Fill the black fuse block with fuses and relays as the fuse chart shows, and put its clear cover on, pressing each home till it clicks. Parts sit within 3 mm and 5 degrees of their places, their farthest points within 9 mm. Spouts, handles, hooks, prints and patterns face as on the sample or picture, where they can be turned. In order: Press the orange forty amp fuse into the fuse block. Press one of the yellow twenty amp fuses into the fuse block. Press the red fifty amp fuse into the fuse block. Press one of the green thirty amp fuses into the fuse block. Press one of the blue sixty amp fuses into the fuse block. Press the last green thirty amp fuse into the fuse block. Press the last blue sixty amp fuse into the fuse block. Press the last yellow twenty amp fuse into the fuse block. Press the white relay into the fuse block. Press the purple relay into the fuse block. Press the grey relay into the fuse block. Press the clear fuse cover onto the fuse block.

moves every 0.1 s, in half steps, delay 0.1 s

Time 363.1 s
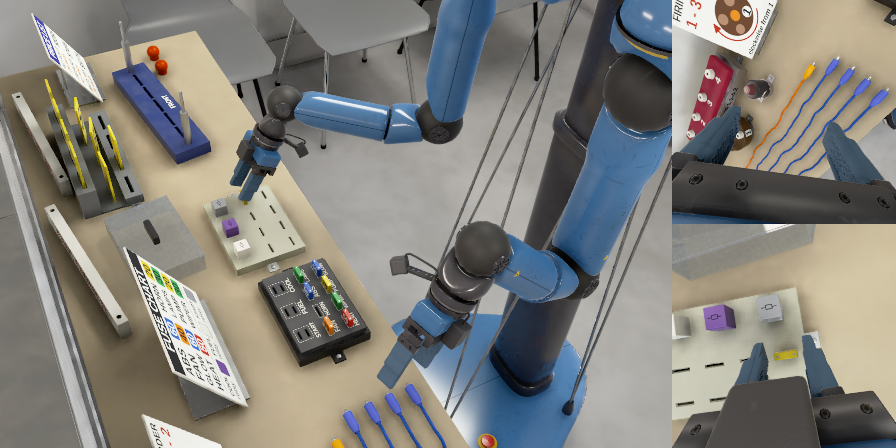C546 R449793551456587478456501590042e555744557 L526742405459587472558549565094e600744456

R502518499
hold
hold
R500500500501500502478
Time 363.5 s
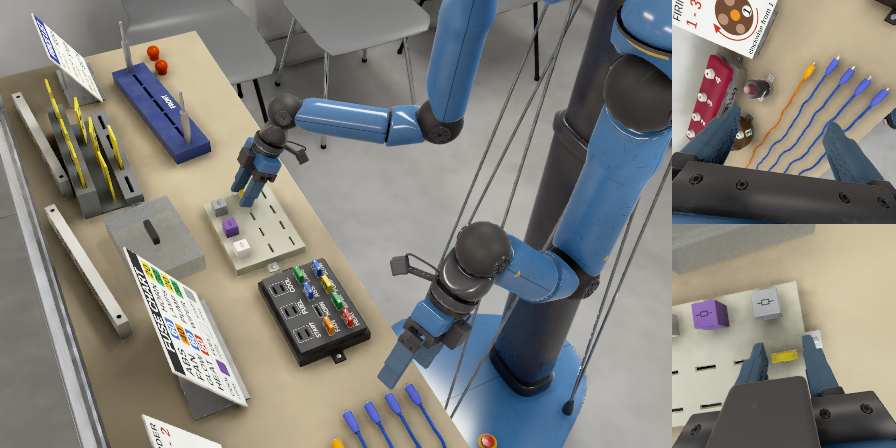C546 R449796551455587478456500590042e555744557 L526742405459587472558549565094e600744456

hold
hold
hold
hold
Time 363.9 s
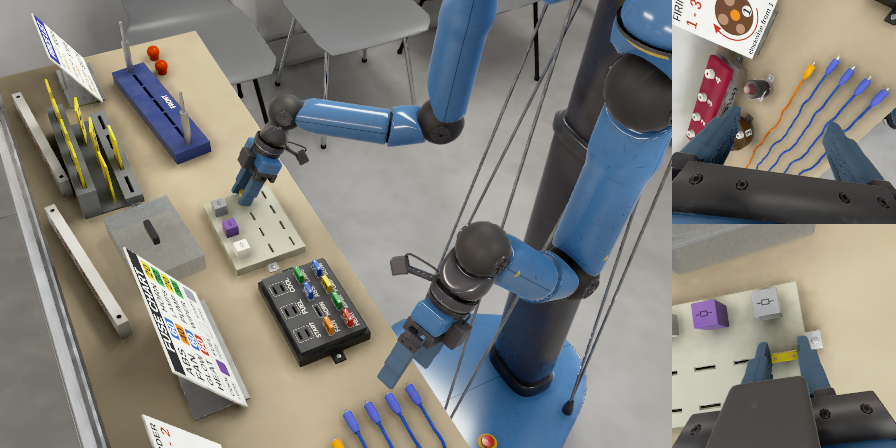C546 R449796551455586478456500590029e555744557 L526742405459587472558549565094e600744456

hold
hold
R500484500
R500458500500500500490
R506438493
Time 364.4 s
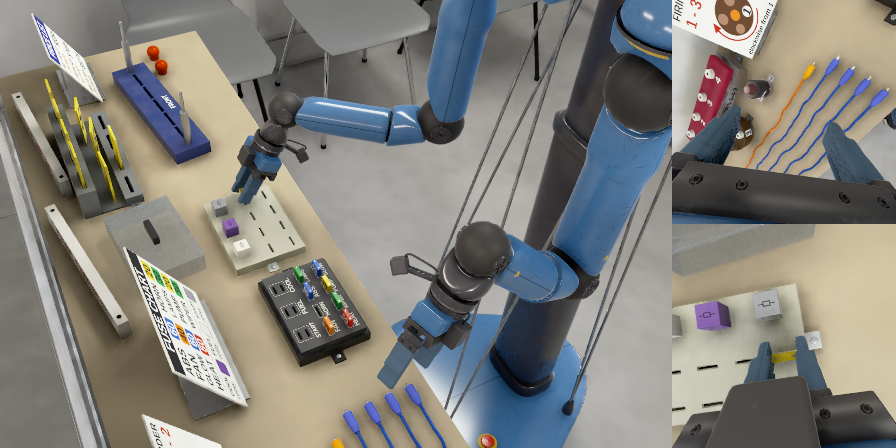C546 R449793551455586478456500590028e555744557 L526742405459587472558549565094e600744456

R511426480
R525438455
R538464426
R549484408
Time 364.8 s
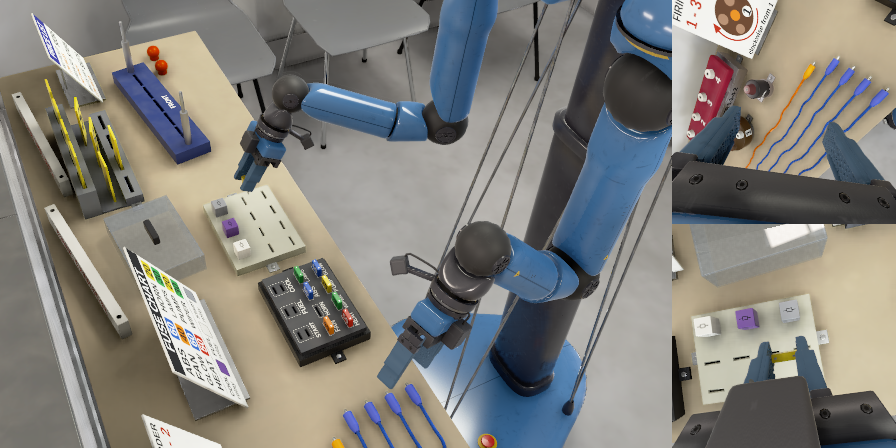C546 R453780544454586479457499590028e557744557 L526742405459587472558549565094e600744456

R551494403
R551498403
R551500403497500499500
R551500403
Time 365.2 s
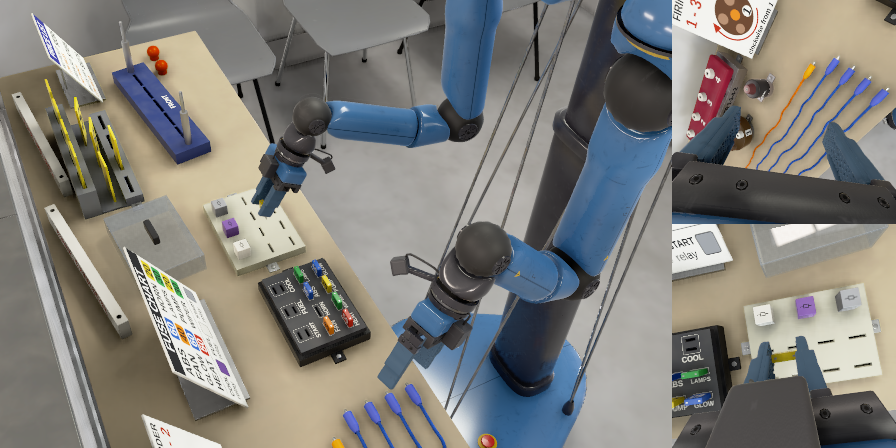C546 R464778523454586479457499590028e565744558 L526742404459587472558549565094e600744456

R552500405
R551500403
R551498403
R551498403
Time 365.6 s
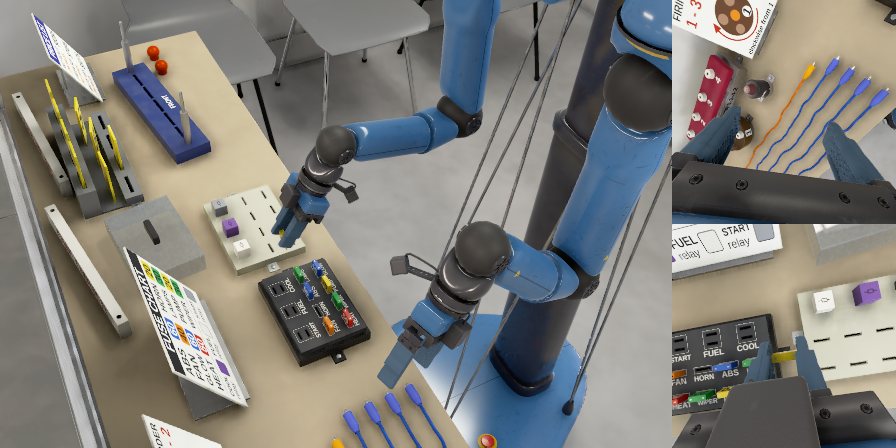C546 R476778501454586479457500590028e565744562 L526742405459587472558549565094e600744456

R553500402
R550504406
R546510412
R536522431
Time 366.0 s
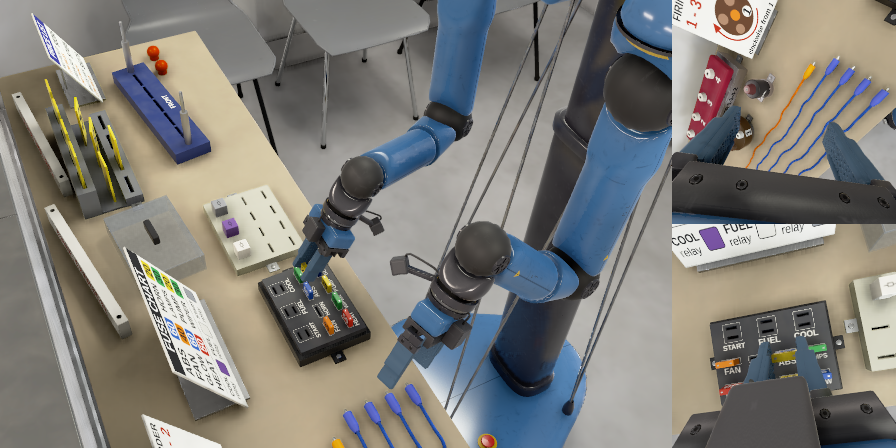C546 R487779480454586479457500590028e559744558 L526742405459587472558549565094e600744456

R523536456
R512540478
R504530494
R501518502
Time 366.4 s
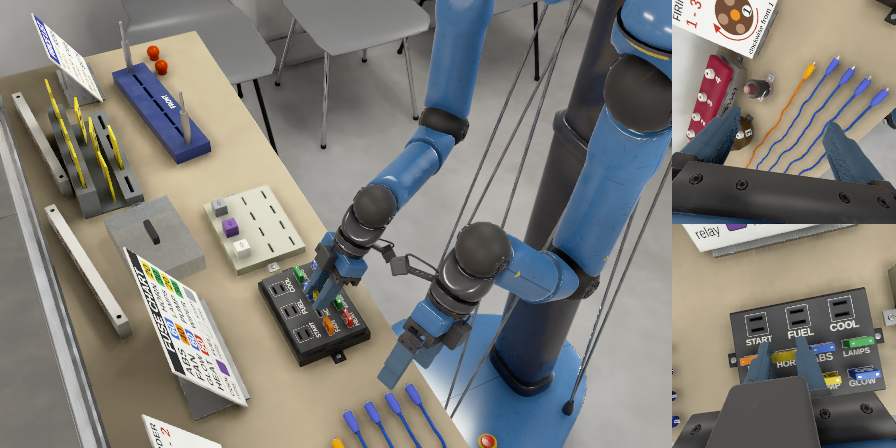C546 R492786472455586478457500590028e557744554 L526742404459587472558549565094e600744456

hold
hold
hold
R500504500
R500512500
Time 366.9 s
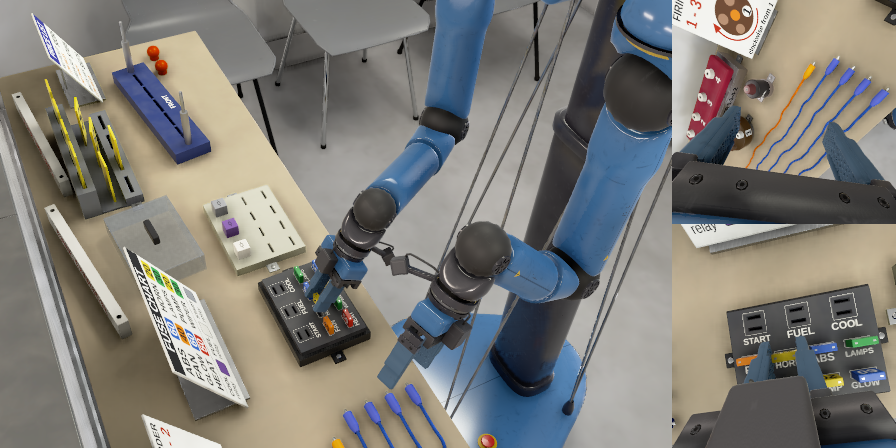C546 R492788472455586478457500590028e557744554 L526742404459587472558549565094e600744456

R500516500
R500518500
R500520500
R501526502
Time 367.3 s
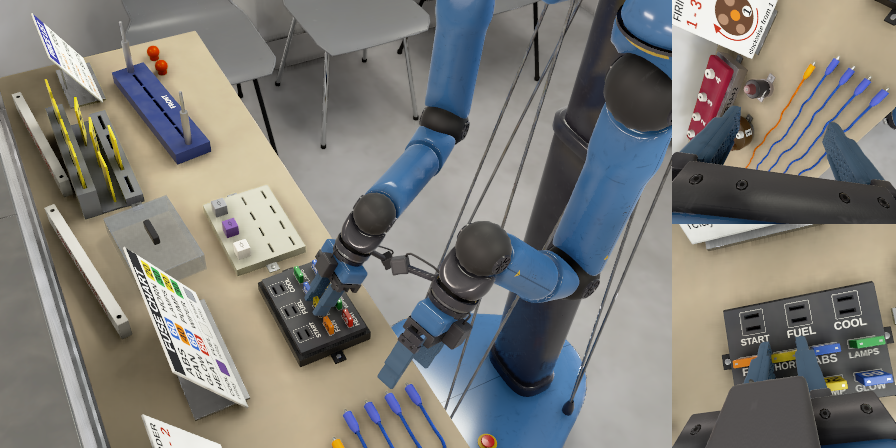C546 R492791472455586478457500590028e557744554 L526742405459586472558549565094e600744456

R501526502
R499530503
hold
hold
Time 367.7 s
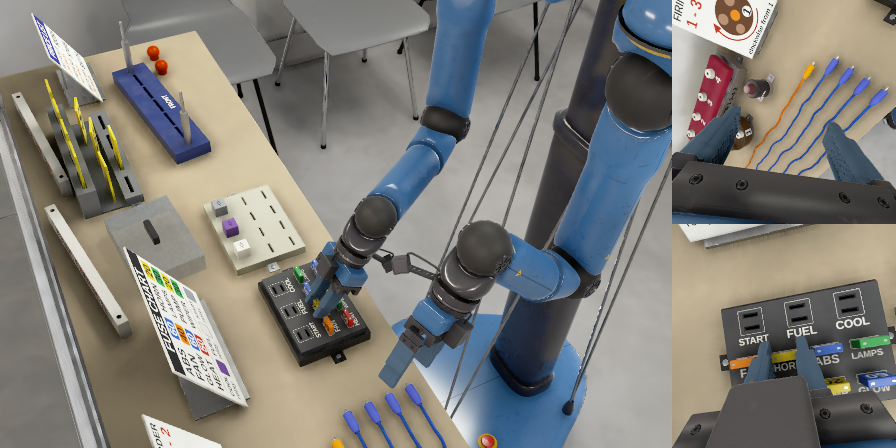C546 R492792472454586477456500590028e557744555 L527742405458586472558549565094e600744456

R499508503
R499496503
R501494502
hold
hold
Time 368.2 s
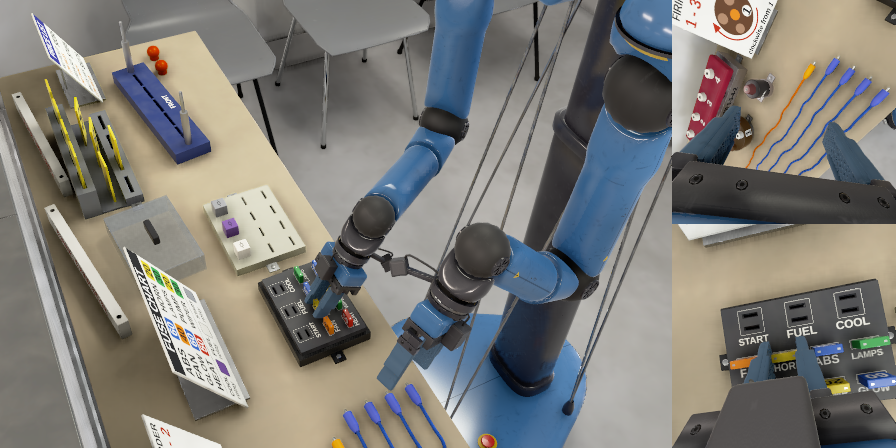C546 R492792472455587478456500590028e557744555 L526743404459587472558549565094e600744456

R503498501
hold
hold
hold
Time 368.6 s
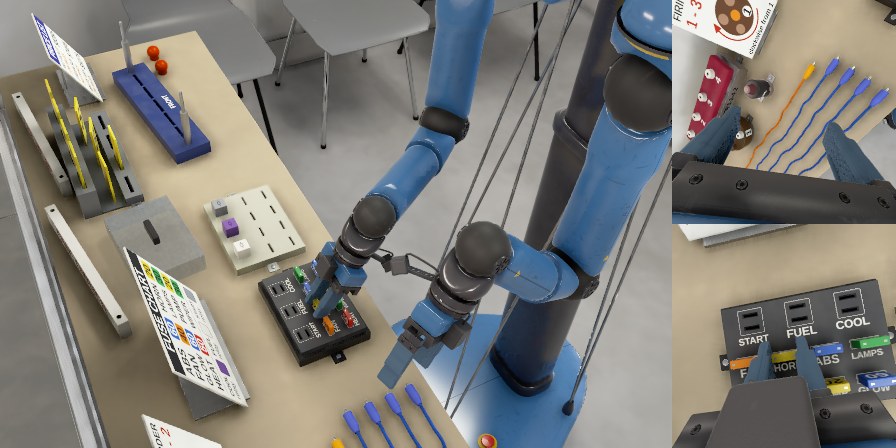C546 R492792472455586478456500590028e557744555 L526742405459587472558549565094e600744456

R500500500500500500500
hold
hold
hold
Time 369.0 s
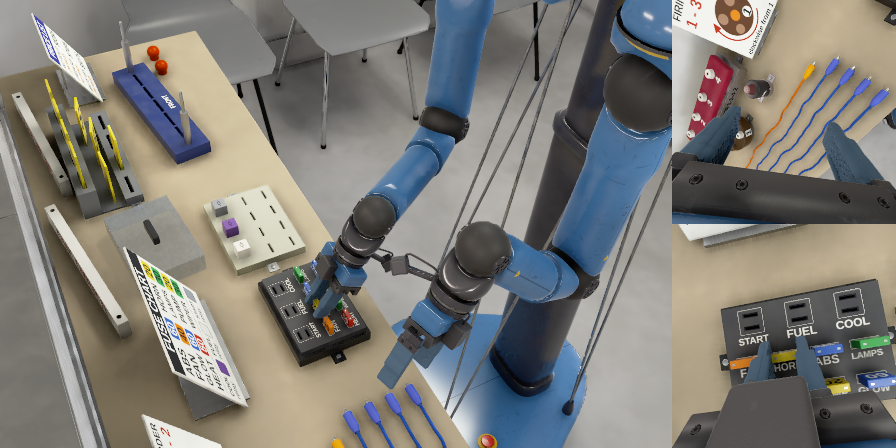C546 R492792472455586478456500590028e557744555 L526742405459586472558549565094e600744456

R500500500500500500510
R500500500500500500508
hold
hold
hold
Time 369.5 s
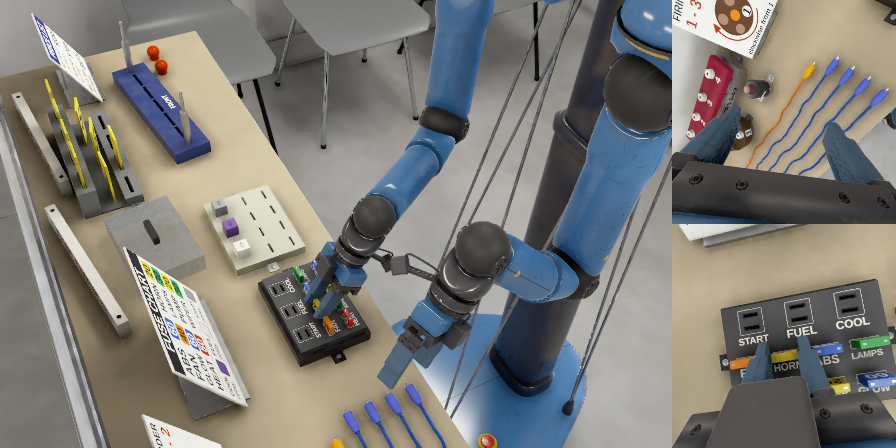C546 R492792472455586478456500590036e557744555 L526742405459587472558549565094e600744456

R500498500
hold
R501480502
R501452502
R489442511
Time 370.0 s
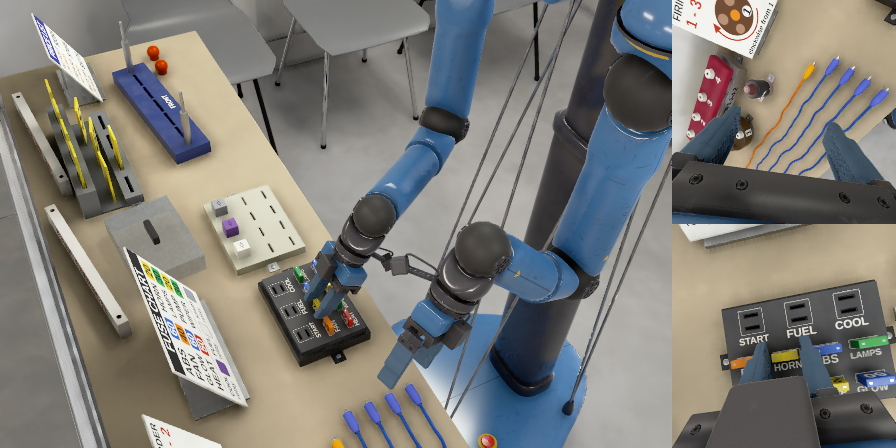C546 R492790472455586478456500590036e557744555 L526742405459587472558549565094e600744456

R472450527500500500506
R456470546
R441490561
R433502569
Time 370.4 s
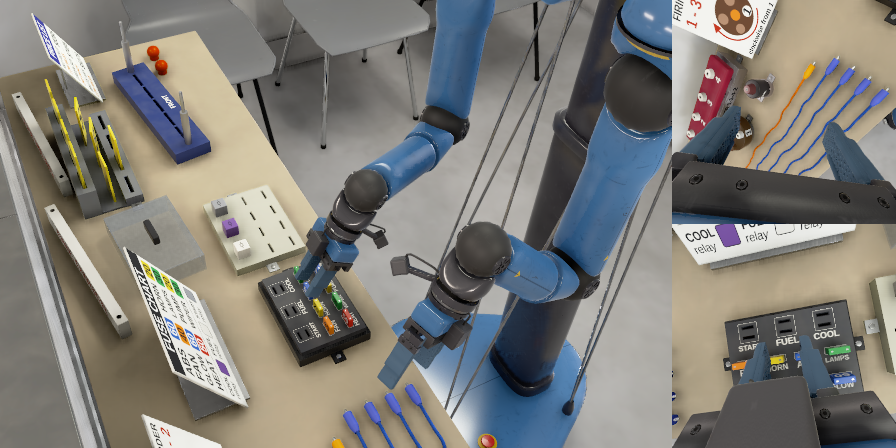C546 R486780478455586478456500590036e557744555 L526742404459586472558549565094e600744456

R430508572
R431508570501500502500
R431506570
R431506570
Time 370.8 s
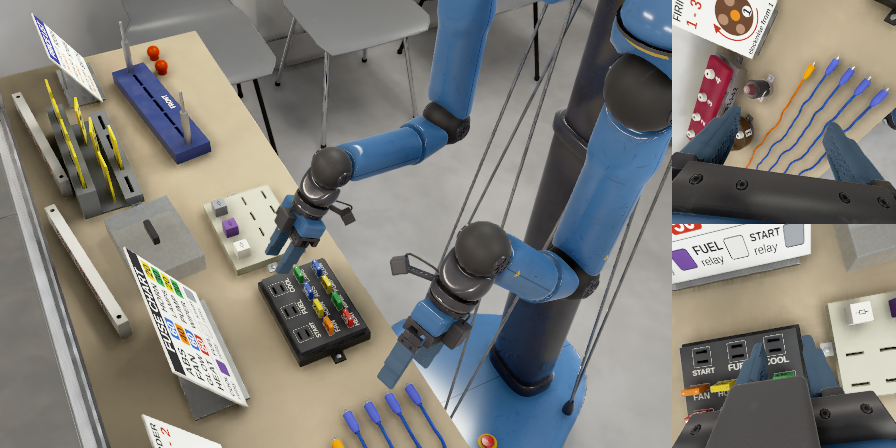C546 R471781493455586477456500590042e558744557 L526742405459587472558549565094e600744456

R432510571
R440522564499502503500
R452536550
R470546532501500502500
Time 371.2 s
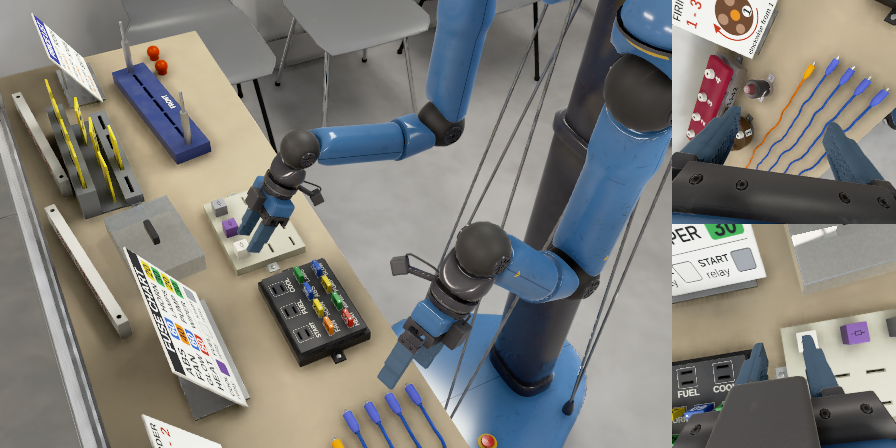C546 R456784508454586477456501590042e555744555 L526742405459587472558549565094e600744456

R488548514
R499540503
R502526499
R502514499
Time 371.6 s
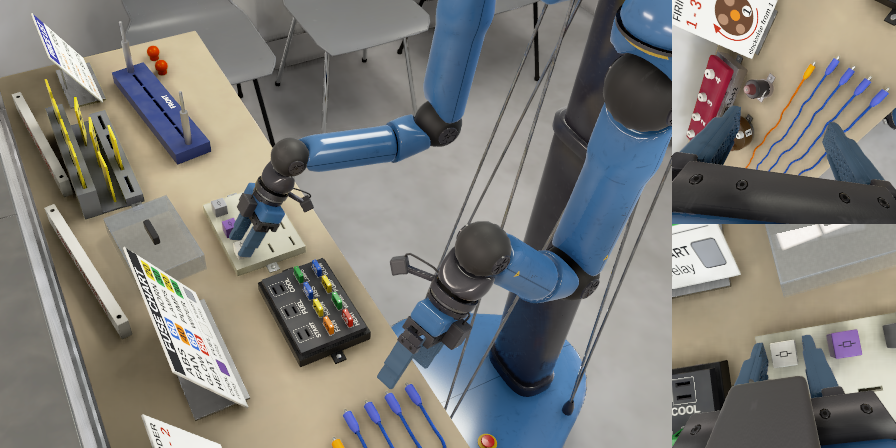C546 R452794512454586477456500590042e554744555 L526742405459587472558549565094e600744456

hold
hold
R500500500500500500478
hold
hold
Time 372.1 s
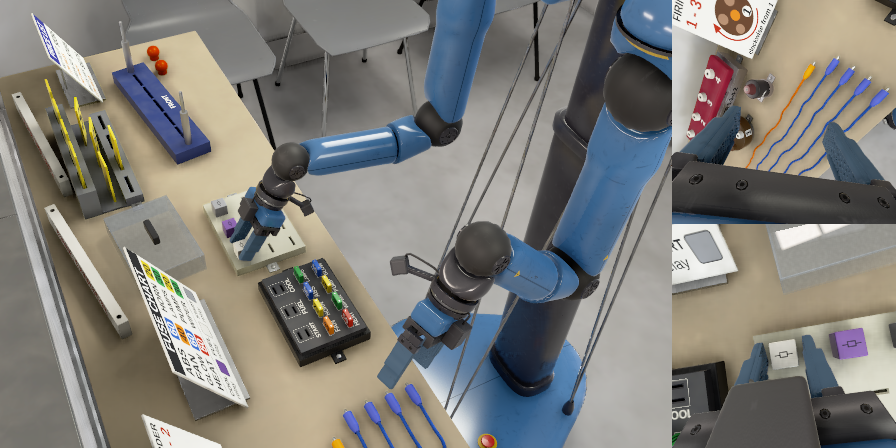C546 R452796512453585477456500590042e554744555 L526742405459587472558549565094e600744456

hold
hold
R500484500
R500458500500500500492
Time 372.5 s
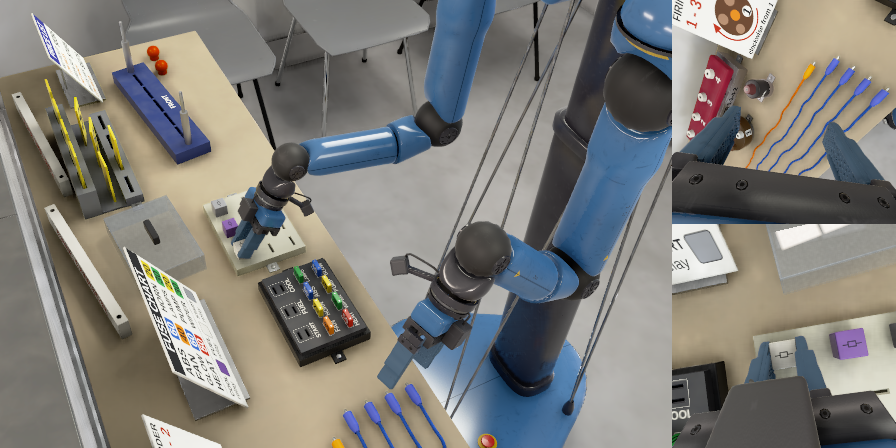C546 R452796512453585477456500590027e554744555 L526742405459587472558549565094e600744456

R504438494
R511428485
R525438461
R542460435
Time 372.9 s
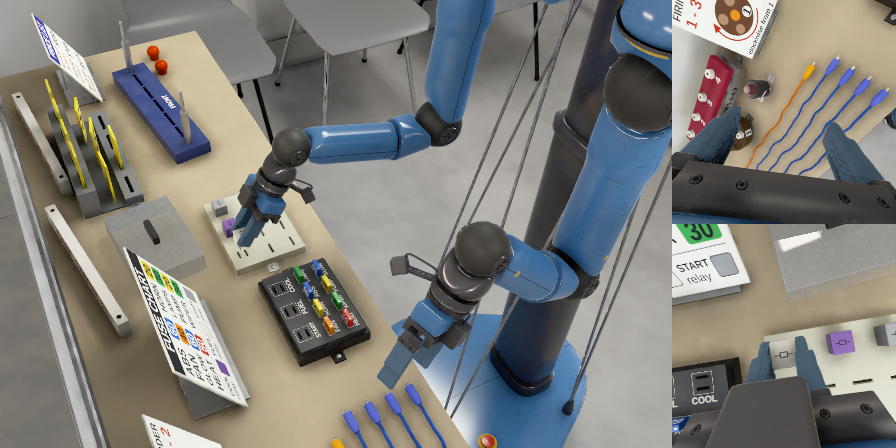C546 R453784511453585477456500590027e554744555 L526742405459587472558549565094e600744456

R553480419
R555492414
R557498413
R558500415499500498500
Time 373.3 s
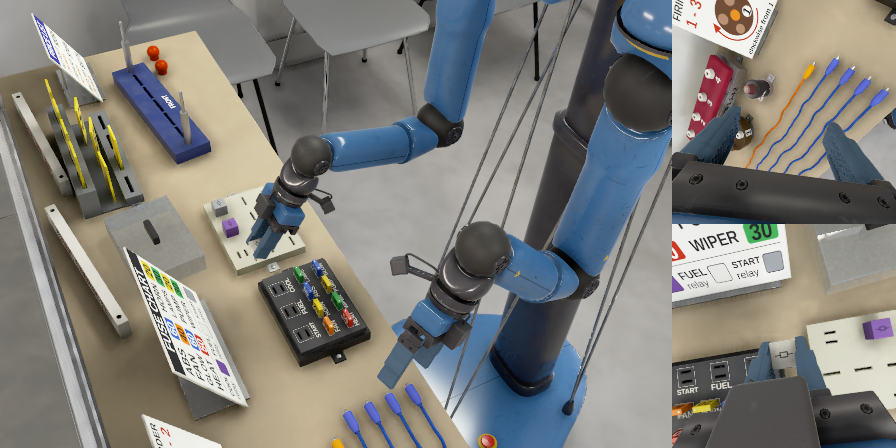C546 R464778494453585478456499590027e555744554 L526742405459587472558549565094e600744456

R555504419
R549512425
R537526443
R521538467
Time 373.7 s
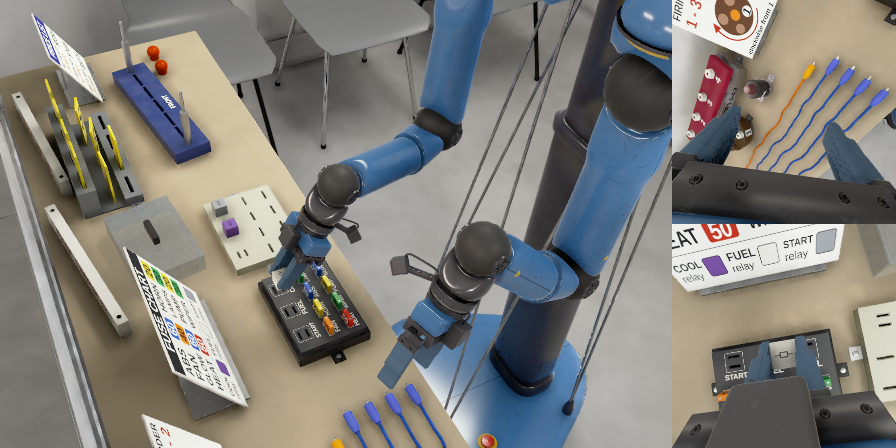C546 R476779476453586478457500590027e553744550 L526742405459587472558549565094e600744456

R509538490
R502528499
R501516502
hold
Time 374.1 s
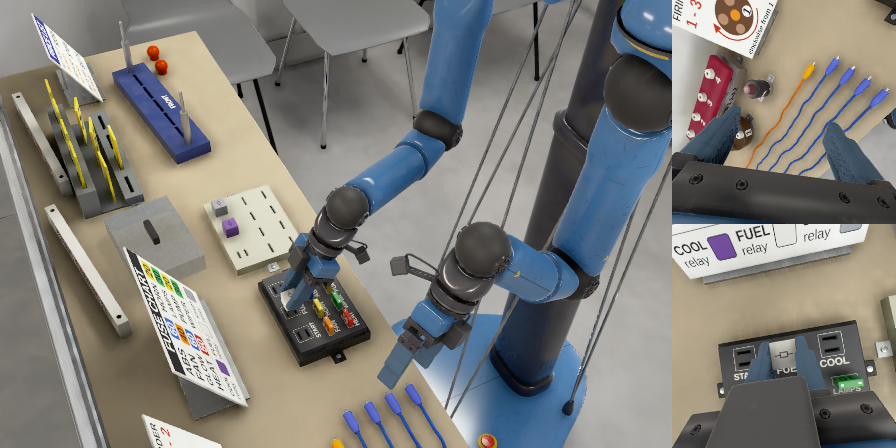C546 R479787472454586478456500590027e553744550 L526742405459587472558549565094e600744456

R500500500
hold
hold
R500502500
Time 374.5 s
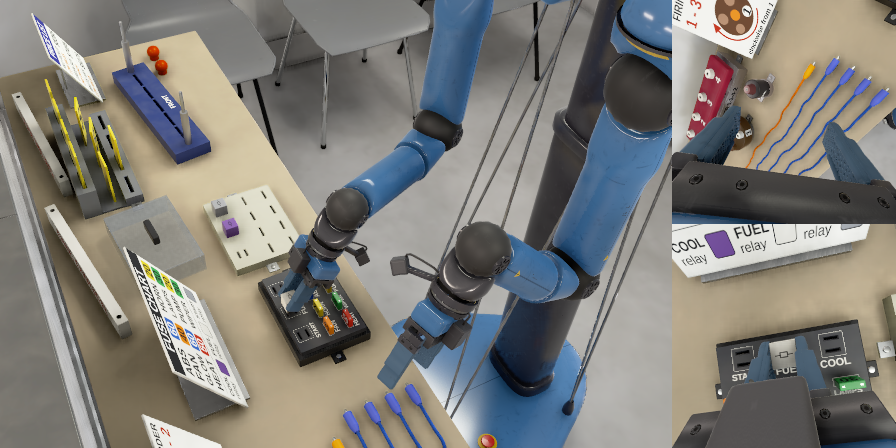C546 R479788472454586478456500590027e553744550 L526742404459587472558549565094e600744456

R500508500
R500512500
R500514500
R500520500
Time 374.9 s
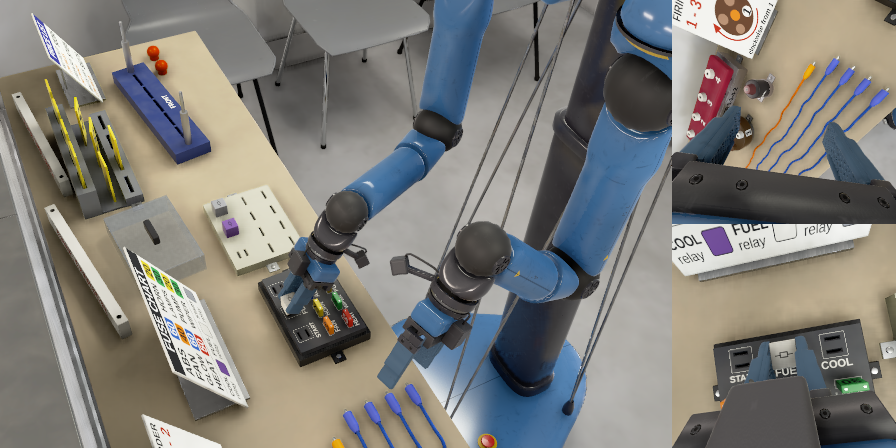C546 R479790472454586477456500590027e553744550 L526742405459587472558549565094e600744456

R500530500
R500536500
R501540502
R499542503
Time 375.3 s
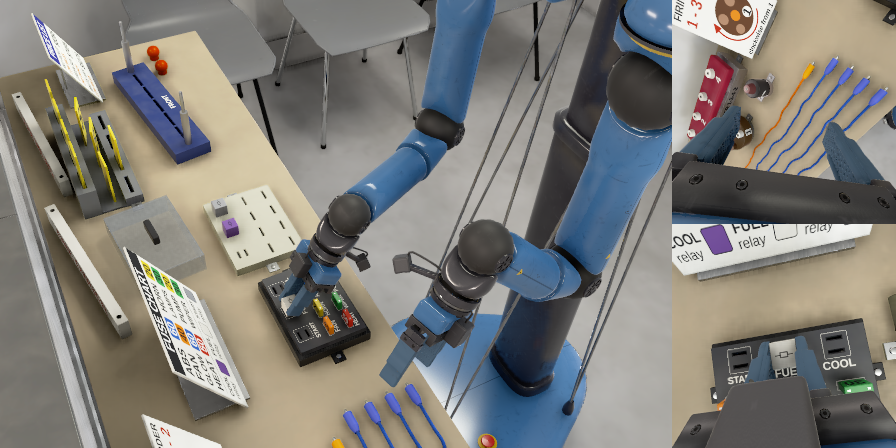C546 R479791472452584477456500590027e553744550 L527742405458586471557549565094e600744456

hold
hold
hold
R499514503
R499498503
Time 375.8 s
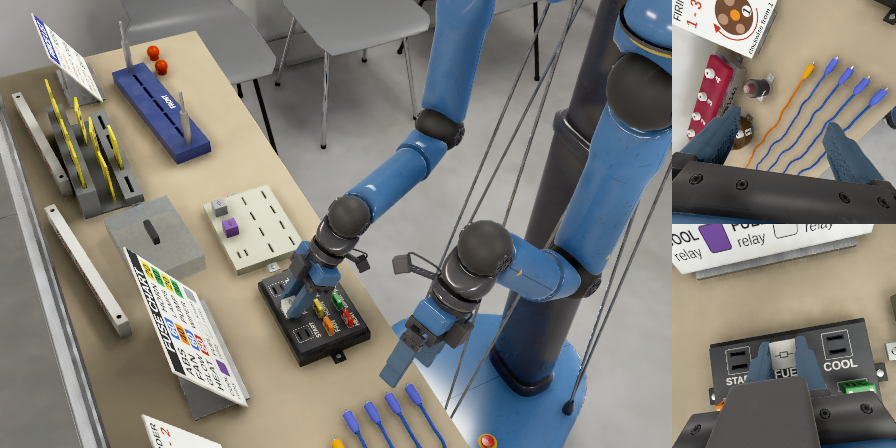C546 R479792472452585477456500590027e553744550 L527742405458586472558549565094e600744456

R501494502
hold
hold
R503498503
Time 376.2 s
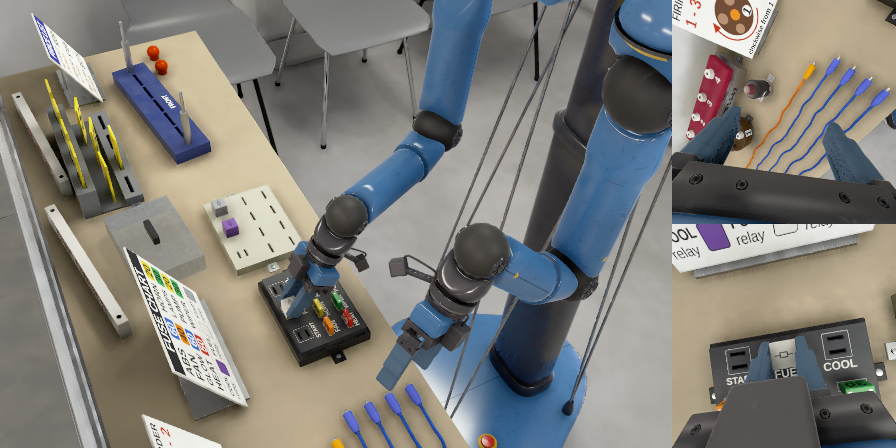C546 R479792472454586477456500590027e553744550 L526743404459587472558549565094e600744456

hold
hold
hold
R503498503500500500515
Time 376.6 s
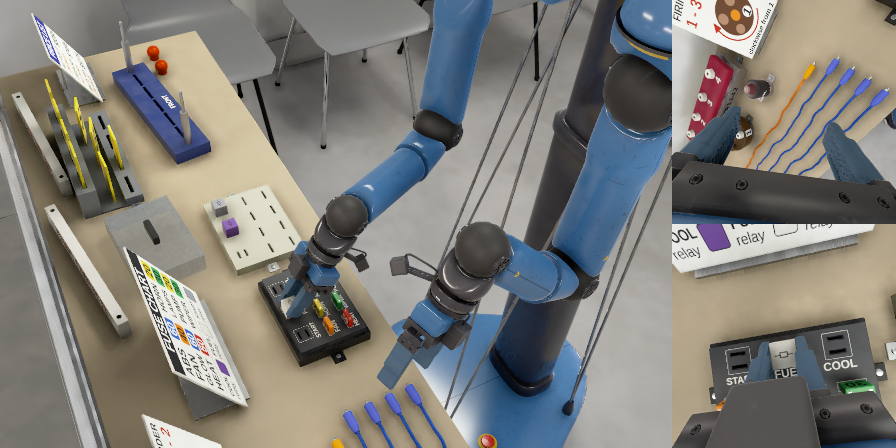C546 R479792472454586477456500590027e553744550 L526742404459587472558549565094e600744456

hold
hold
hold
hold
hold
